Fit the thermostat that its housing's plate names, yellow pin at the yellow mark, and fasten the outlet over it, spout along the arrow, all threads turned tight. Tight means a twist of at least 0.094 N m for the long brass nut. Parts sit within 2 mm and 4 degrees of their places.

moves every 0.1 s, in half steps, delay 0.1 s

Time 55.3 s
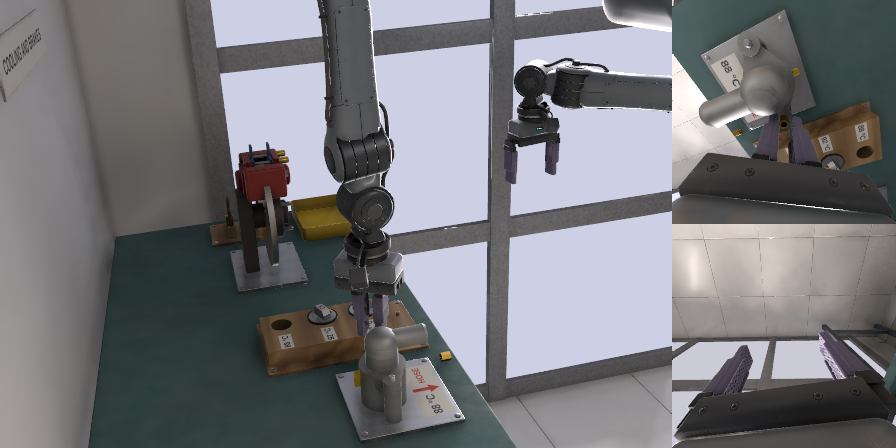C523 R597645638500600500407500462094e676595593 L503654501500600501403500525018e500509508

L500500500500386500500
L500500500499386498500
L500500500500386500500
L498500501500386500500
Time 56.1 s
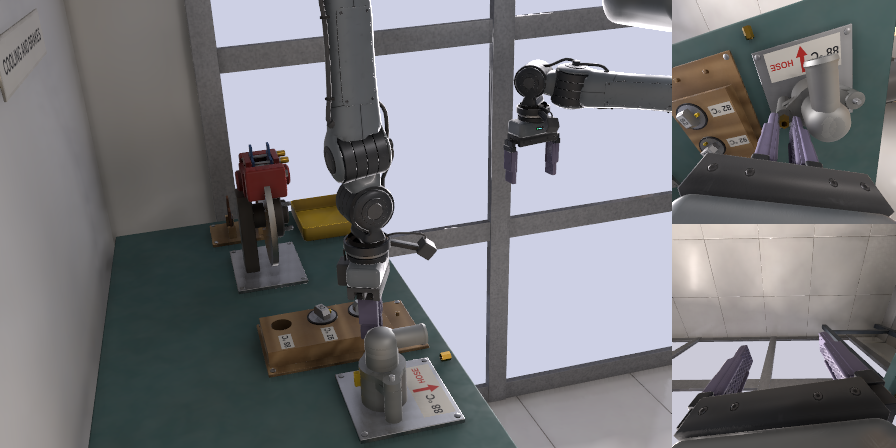C523 R597645638500600500407500462094e676594593 L503654501500600500485500401018e501509507

hold
hold
hold
hold
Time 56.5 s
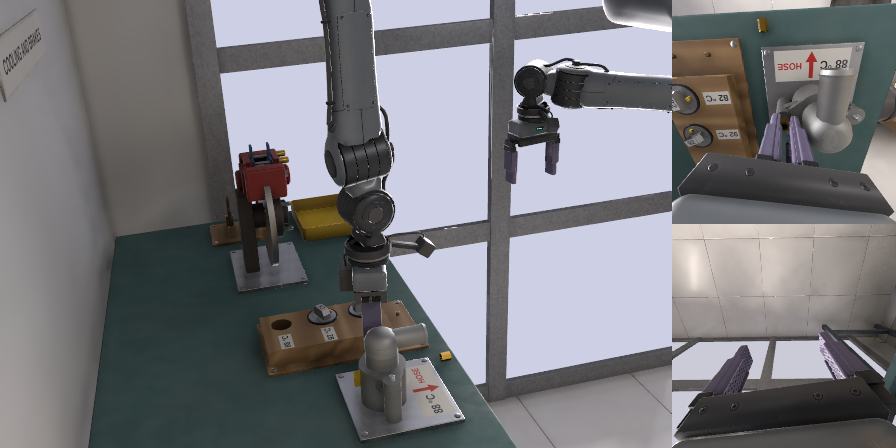C523 R597645638500600500407500462094e676595593 L503655501500600500499500400013e501510506

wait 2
L498500501500522500500
L498500501500548500500
L498500501500578500500
L500500500500602500500
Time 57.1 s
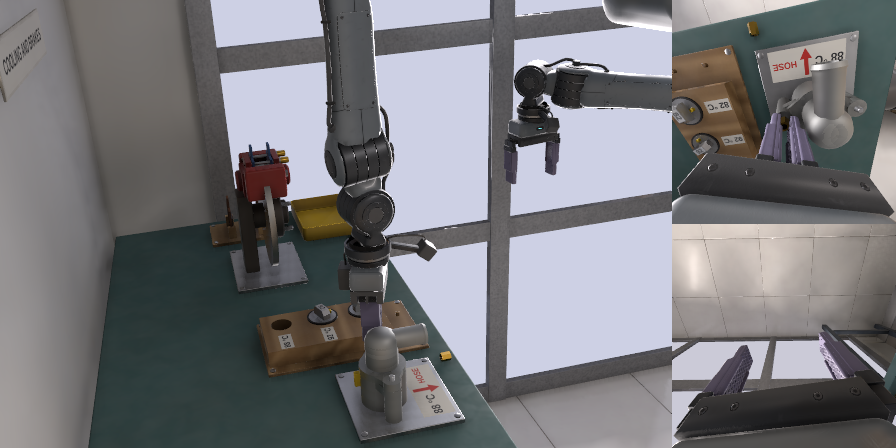C523 R597645638500600500407500462094e676594593 L503655501500600500481500402012e501510506

L500500500500612500500
L498500501500614500500
L498500501500616500500
L498500501500616500500
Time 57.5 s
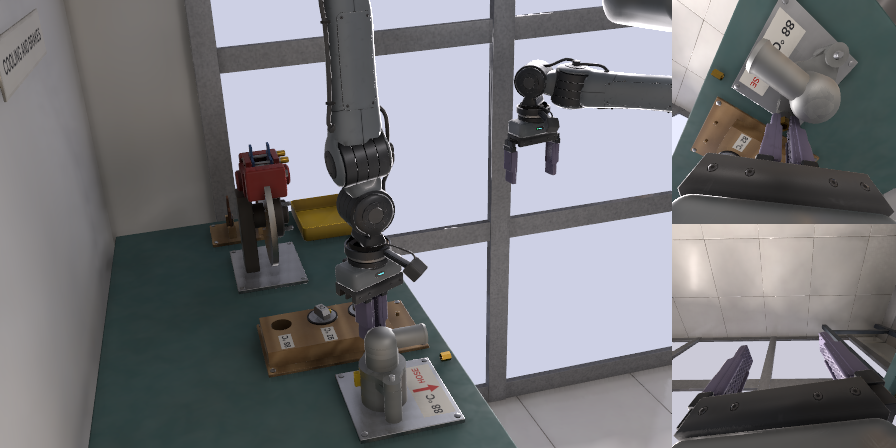C523 R597645638500600500407500462094e676595593 L503655501500600500415500447012e501510507

L498500501500614500500
L498500501500614500500
L498500501500614500500
L498500501500614500500
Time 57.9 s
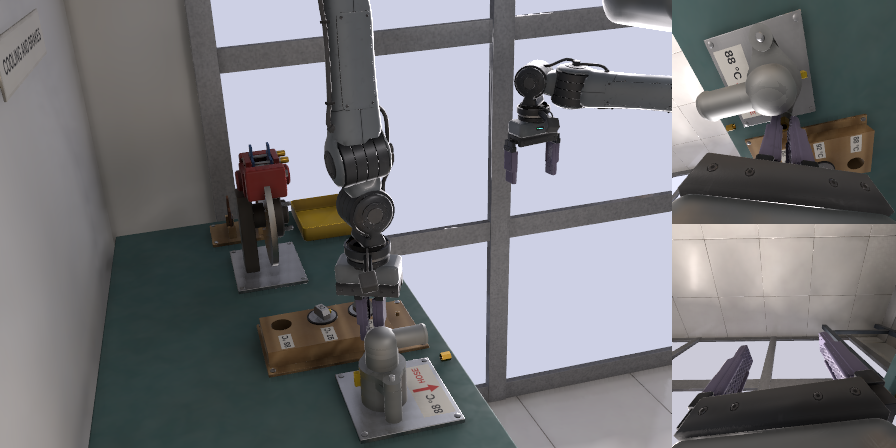C523 R597645638500600500407500462094e676595593 L503655501500600500405500532012e501510507

L498500501500614500500
L498500501500614500500
L498500501500616500500
L498500501500616500500
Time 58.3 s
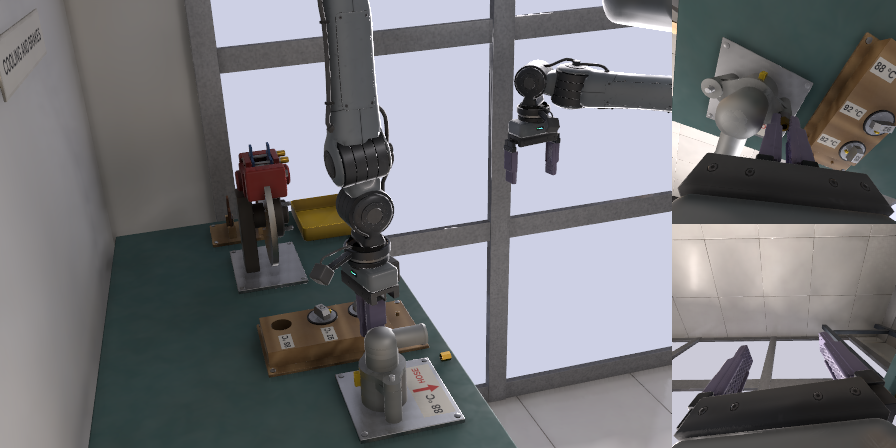C523 R597645638500600500407500462094e676595593 L503655501500600500464500593012e501510508

L498500501500614500500
L498500501500614500500
L498500501500614500500e495500509
L498500501500614500500
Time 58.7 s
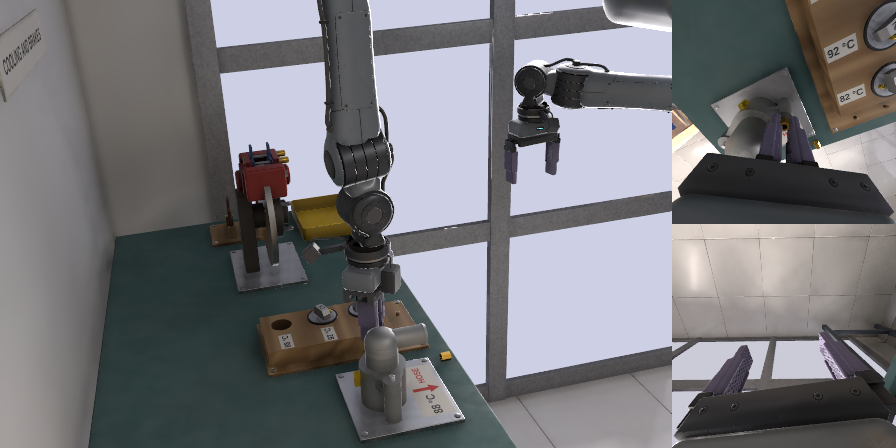C523 R597645638500600500407500462094e676595593 L503656501500600500549500587012e500510508

L498500501500616500500
L498500501500616500500
L498500501500614500500
L498500501500610500500
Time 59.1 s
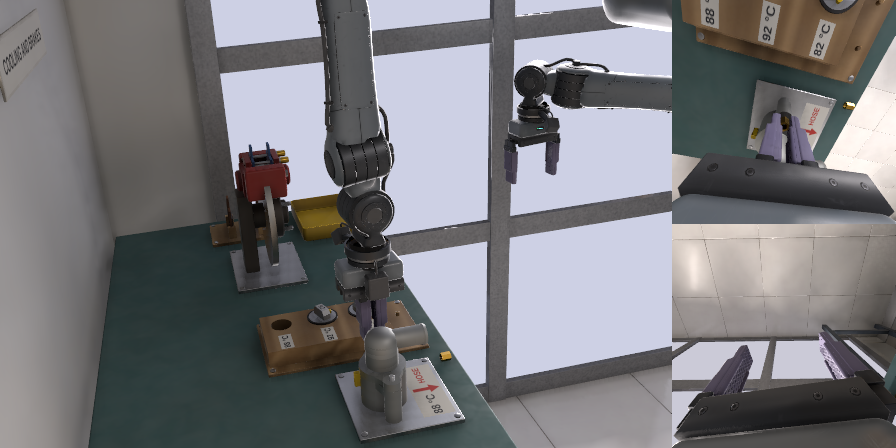C523 R597645638500600500407500462094e676595593 L503656501500600499598500517012e500510510

L498500501500588500500
L498500501500560500510
L498500501500532500506
hold
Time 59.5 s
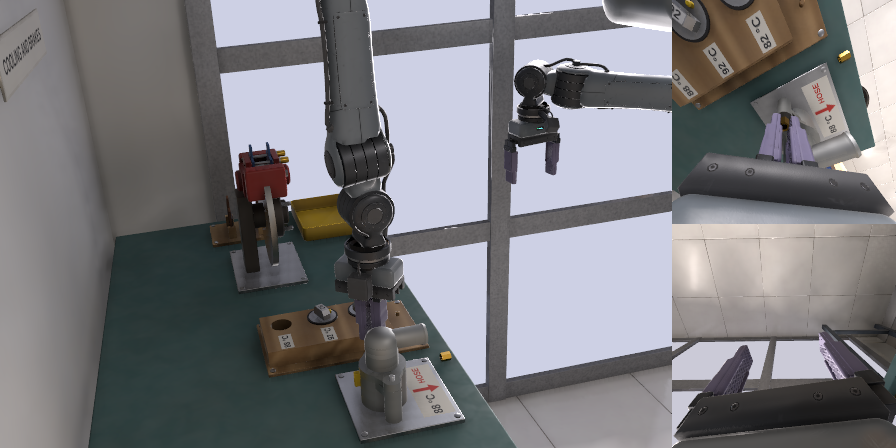C523 R597645638500600500407500462094e676595593 L503656501500600500588500453012e500511510

hold
hold
hold
hold
hold
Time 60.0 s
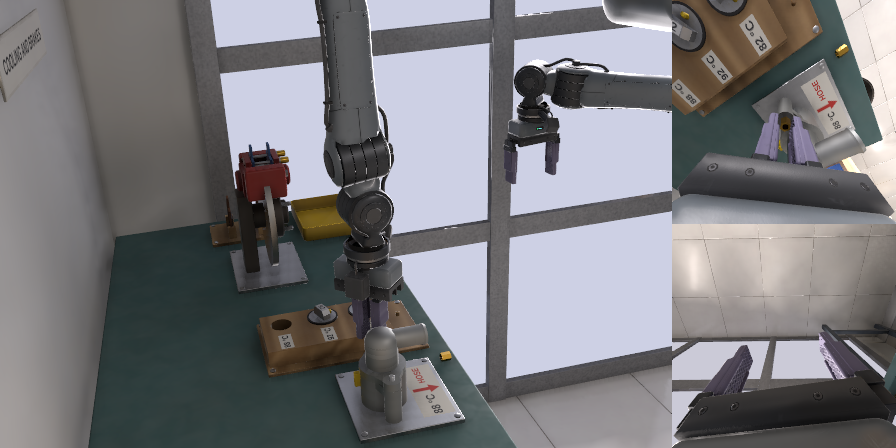C523 R597645638500600500407500462094e676595593 L503656501500600500586500449018e500511510

L502494499500478500500
L502488499500452500500
L500492500500422500500
L500498500500398500500
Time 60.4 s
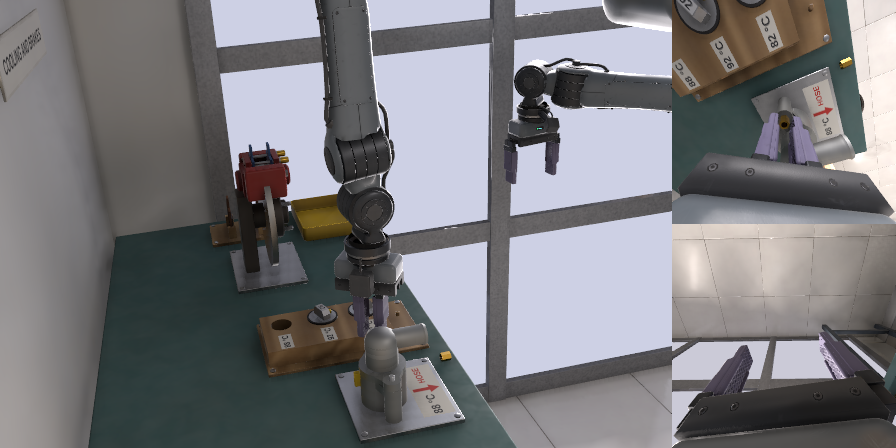C523 R597645638500600500407500462094e676595593 L503654501500600500596500473018e500509511

L500500500500388500500
L500500500500386500500
L500500500500384500500
L500500500500386500500
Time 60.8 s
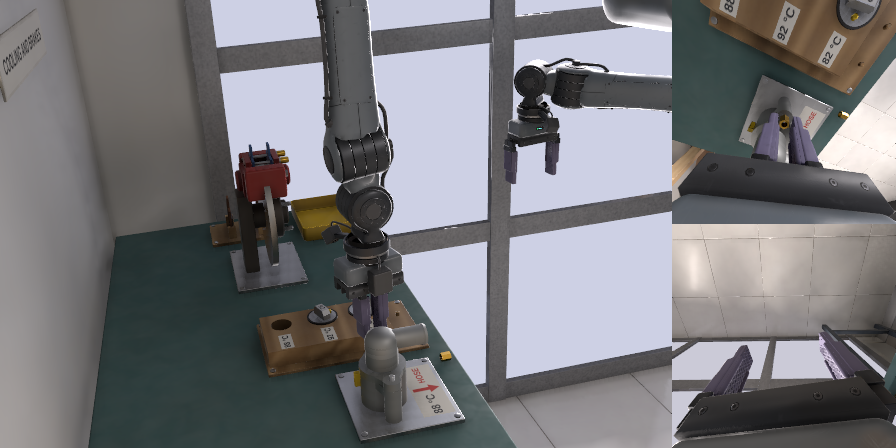C523 R597645638500600500407500462094e676595593 L503654501500600500584500555018e500509510

L500500500500386500500
L500500500501386502500
L499500498500386500500
L500500500500384500500
